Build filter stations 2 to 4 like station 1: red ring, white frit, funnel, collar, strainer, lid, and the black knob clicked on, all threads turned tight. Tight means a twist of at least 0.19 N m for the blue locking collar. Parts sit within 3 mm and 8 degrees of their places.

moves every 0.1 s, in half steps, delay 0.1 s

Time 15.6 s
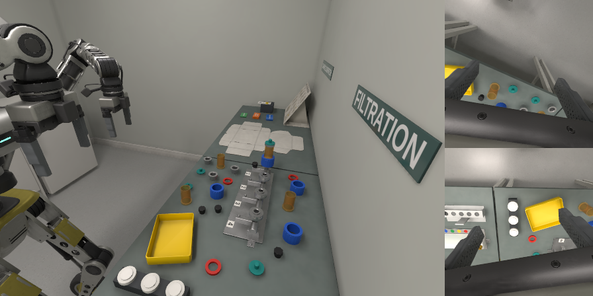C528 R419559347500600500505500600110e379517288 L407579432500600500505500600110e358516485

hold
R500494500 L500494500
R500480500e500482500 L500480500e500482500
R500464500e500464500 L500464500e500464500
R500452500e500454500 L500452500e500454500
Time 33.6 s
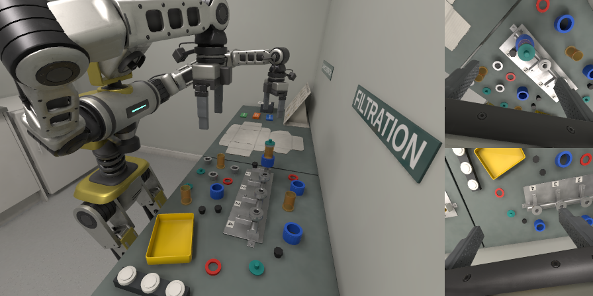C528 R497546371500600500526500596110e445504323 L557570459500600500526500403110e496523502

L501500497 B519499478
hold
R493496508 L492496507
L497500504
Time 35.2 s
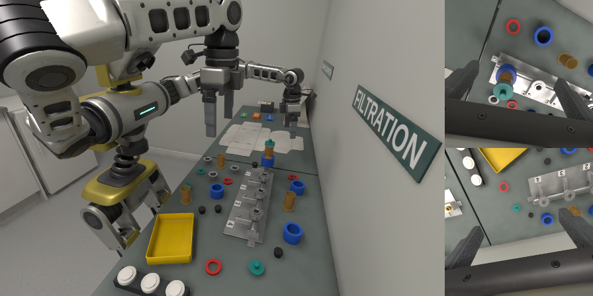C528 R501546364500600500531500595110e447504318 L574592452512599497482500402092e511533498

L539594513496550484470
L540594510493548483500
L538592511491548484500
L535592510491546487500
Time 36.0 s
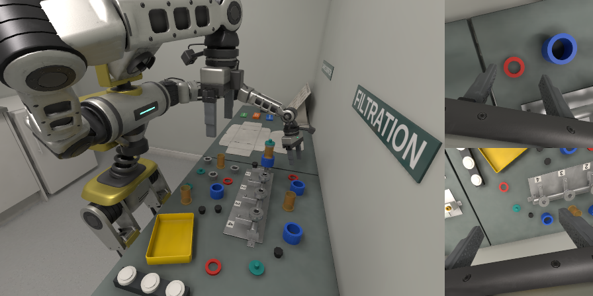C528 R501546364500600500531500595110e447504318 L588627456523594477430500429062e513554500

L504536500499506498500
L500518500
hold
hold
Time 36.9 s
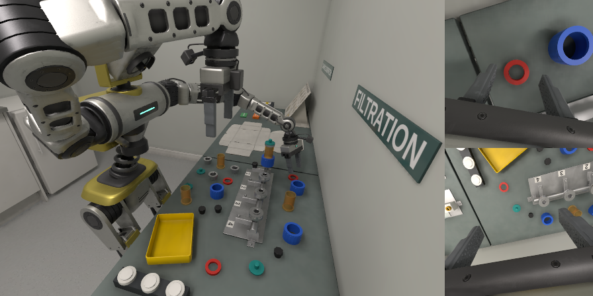C528 R501546364500600500531500595110e447504318 L588638456523594475426500432062e514560496

L502544499
L500528500
L500514500
hold
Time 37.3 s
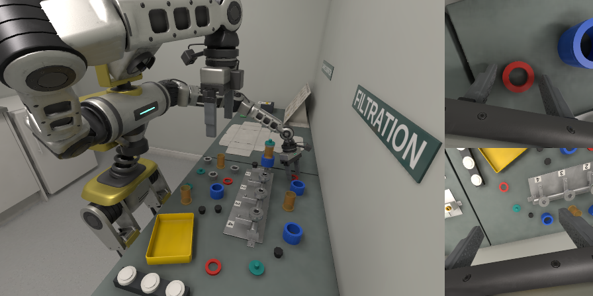C528 R501546364500600500531500595110e447504318 L589647456523594475426500432062e514566493

hold
L500500500500500500477
hold
hold
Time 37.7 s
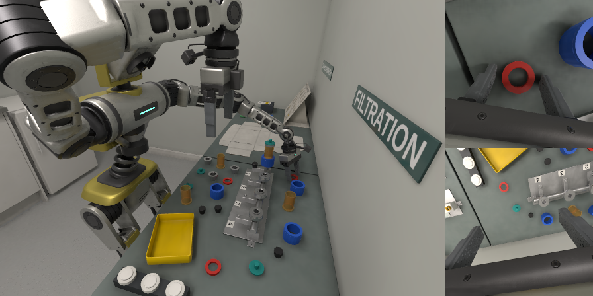C528 R501546364500600500531500595110e447504318 L589648456523594475426500432044e514566492

hold
hold
L500500500500500500494
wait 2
L500480500
L500454500
L500424496
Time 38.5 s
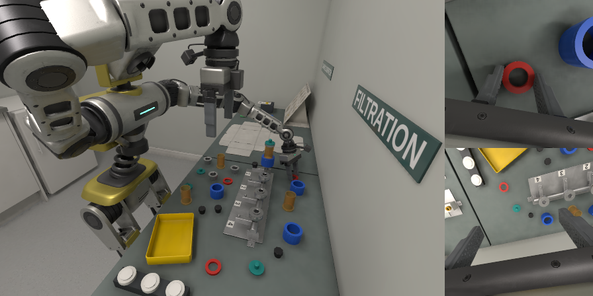C528 R501546364500600500531500595110e447504318 L589645456523594475427500432044e514564494

L497406490500496500500
L493398479500490500500
L485404465500484500500
L474428448501476502500e498444501
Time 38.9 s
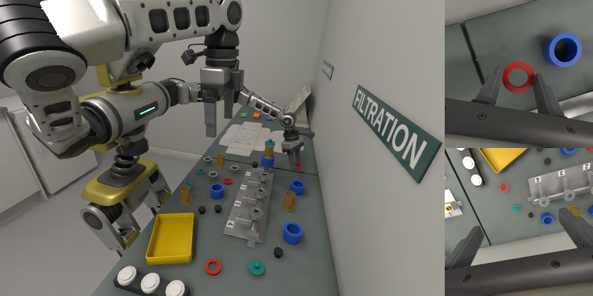C528 R501546364500600500531500595110e447504318 L588628454525594476429500430044e513555499

L462452439501470502500
L437464439500468500500
L414470447498468501500
L396474461498470501500
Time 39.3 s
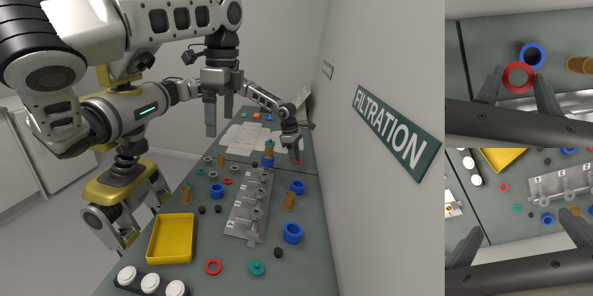C528 R501546364500600500531500595110e447504318 L580616442529594481444501417044e513544499

L390480470499474503500
L390490474499476503500
L394502478500480500500e492480507
L416520485500484500500
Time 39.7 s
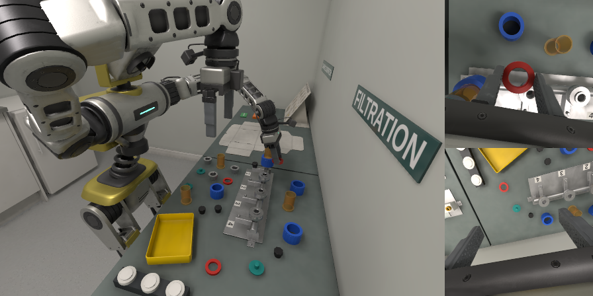C528 R501546364500600500531500595110e447504318 L555612434532594487463500407044e509537504

L439536488499488503500
L467542493499492503500
L486532496
L497518499
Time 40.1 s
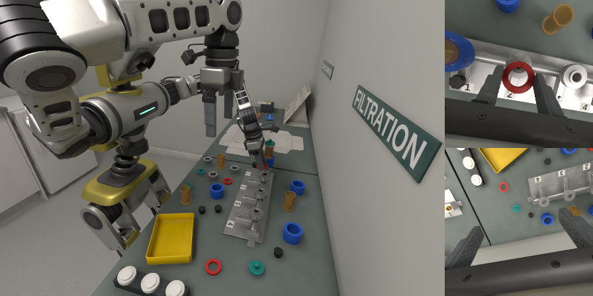C528 R501546364500600500531500595110e447504318 L544618432533594490470500405044e510539502

hold
hold
hold
L510502497
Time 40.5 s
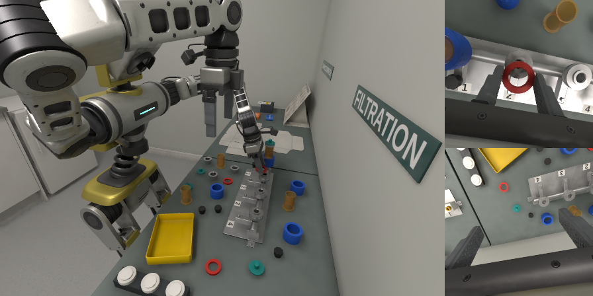C528 R501546364500600500531500595110e447504318 L543620432533594490470500405044e510540502

L518506495
L519510494
L516512496
L508512498
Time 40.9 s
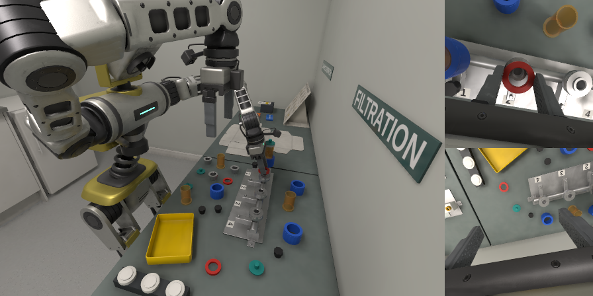C528 R501546364500600500531500595110e447504318 L547621431533594490470500405044e511540500

L504514500
L502516499
L500516500
hold
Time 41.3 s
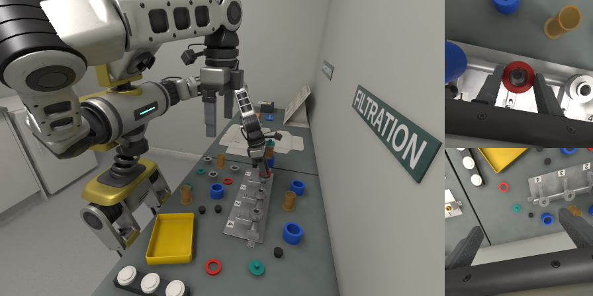C528 R501546364500600500531500595110e447504318 L548624431533594490470500405044e512542499

L500502500
hold
hold
L500500500500500500516
hold
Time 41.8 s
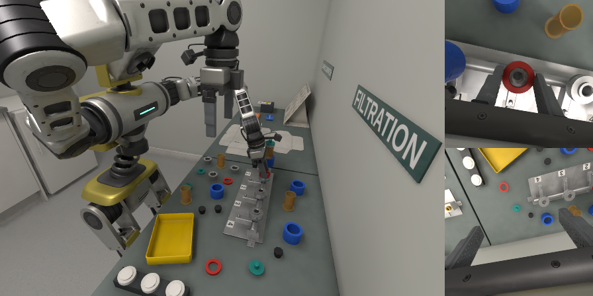C528 R501546364500600500531500595110e447504318 L548625431533594490470500405047e512543499

hold
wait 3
L490482503
L478464510501500502500
L454466521502500504500e483480528
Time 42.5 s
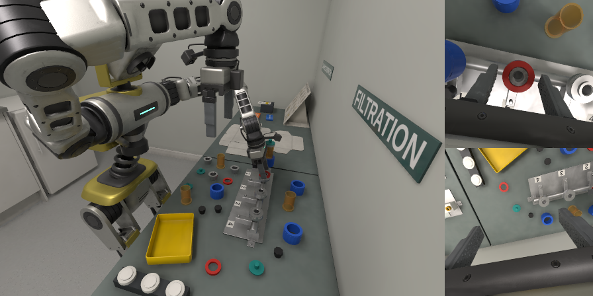C528 R501546364500600500531500595110e447504318 L547624431533594490470500405060e512542500

L431486531502500508503e478484535
L410516543504500511500e477510540
L399542549505500513500e476540548
L400556551506500515500
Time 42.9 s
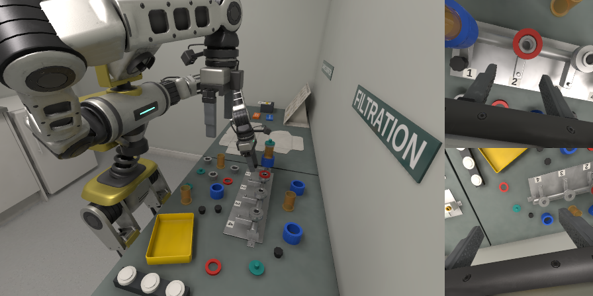C528 R501546364500600500532500595110e447504318 L533621437528596491470500405063e507540507

L410562547505500513500e477552538
L425564537504500511500
Re500500500 L443560529503500510500e486544519
L468548516e491538509
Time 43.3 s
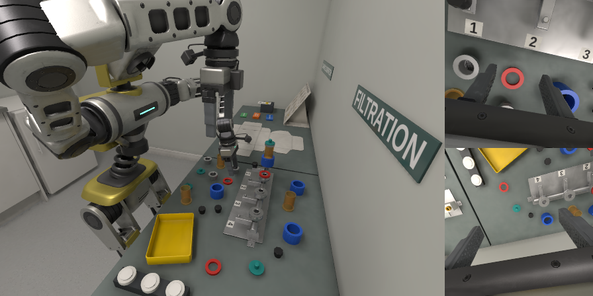C528 R501546364500600500531500595110e447504318 L514634446519598494470500405063e503551515

L486536508
L498518501
L500506500
hold
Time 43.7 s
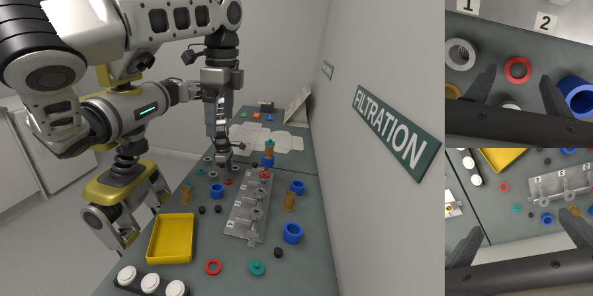C528 R501546364500600500531500595110e447504318 L509641448517598495470500405063e502556516

hold
L500516500
L500532500
L500534500
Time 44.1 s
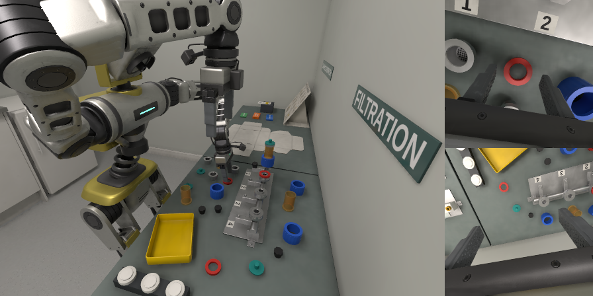C528 R501546364500600500531500595110e447504318 L509644448517598495470500405063e502557516

L500526500
L500514500
L500506500
hold
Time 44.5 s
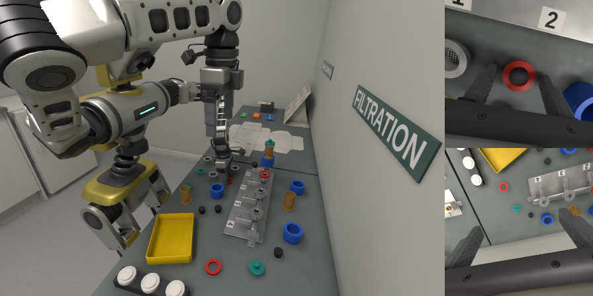C528 R501546364500600500531500595110e447504318 L509648448517598495470500405063e503560514

hold
L500500500500500500476
hold
hold
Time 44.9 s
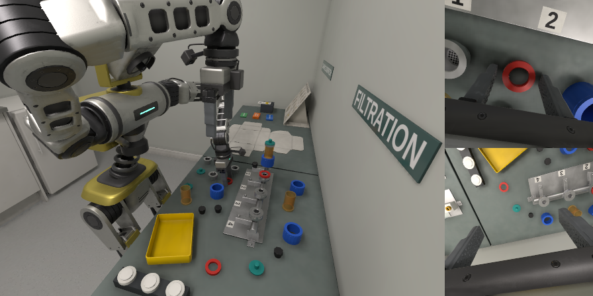C528 R501546364500600500531500595110e447504318 L510648448517598495470500405045e503560514

hold
hold
L500500500500500500493
L500500500500500500504
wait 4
L502478499
L503456494
L514434476500504500500
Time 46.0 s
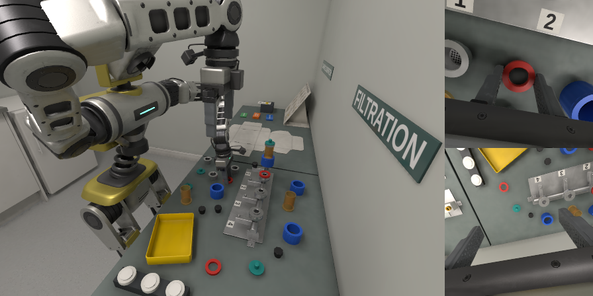C528 R501546364500600500531500595110e447504318 L510645448517598495470500405045e503559515

L528424455500508500500e522462474
L542426431501512502500e539460451
L551436415501516502500e545462432
L555446406500516500500e544468423
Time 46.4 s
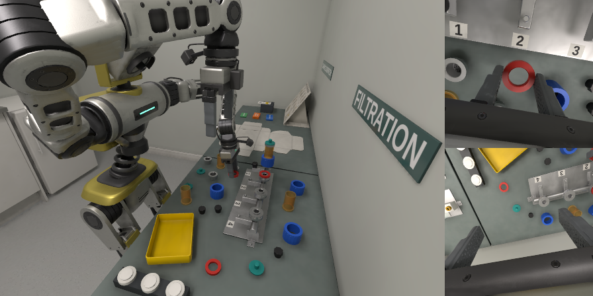C528 R501546364500600500531500595110e447504318 L517630437516599494464500407045e507552510

L557454405499516498500e538476420
L558458406499516498500e532482416
L555464410500516500500e526486422
L546478422498514501500e519494430
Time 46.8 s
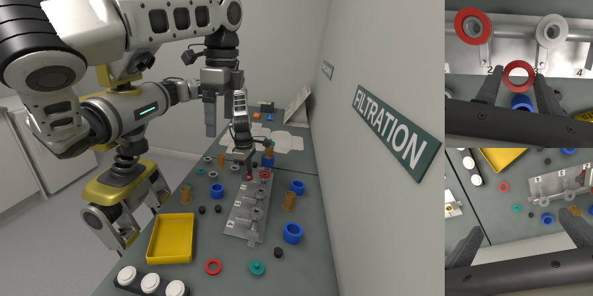C528 R501546364500600500532500595110e447504318 L529621418515599492453501412045e515547493

L537494439497512499500
L523508462
L511516483
L504514495500502500500
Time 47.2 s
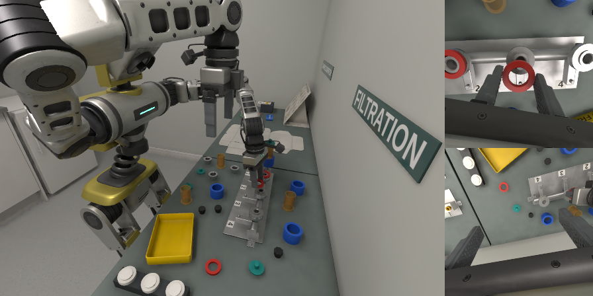C528 R501546364500600500531500595110e447504318 L536620406515598490447500415045e519547480

hold
hold
hold
L505502497
L512504493
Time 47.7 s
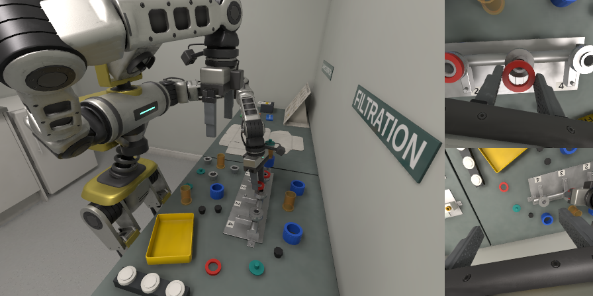C528 R501546364500600500531500595110e447504318 L536621406514598490446500416045e519547480

L514508492
L511510494
L507510496
L504512498
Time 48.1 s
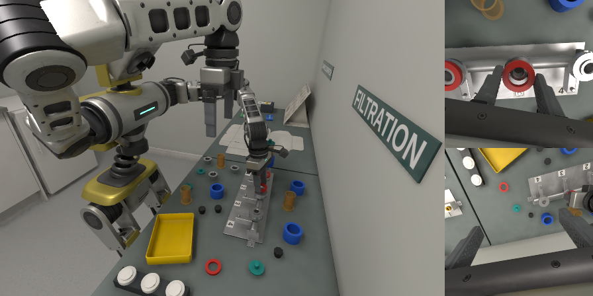C528 R501546364500600500531500595110e447504318 L539623405514599490446500416045e519548478

L502514499
L500514500
L500510500
hold
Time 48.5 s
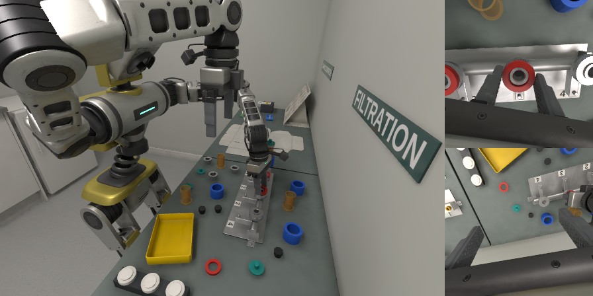C528 R501546364500600500531500595110e447504318 L539626404514599490446500416045e519550478

hold
L500500500500500500515
hold
hold
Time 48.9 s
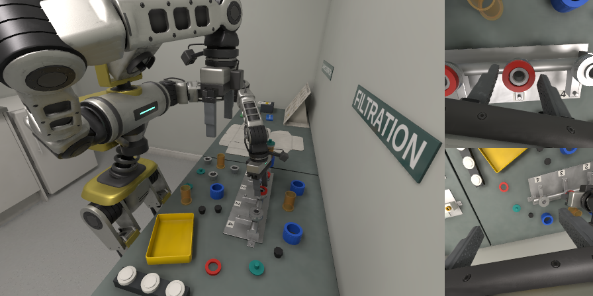C528 R501546364500600500531500595110e447504318 L539626404514598490446500416060e519550478

hold
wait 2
R499514498500512500500 L501478502500498500500
R497532495501528502500 L502452508
R496552489502546504500 L514428529499492498500
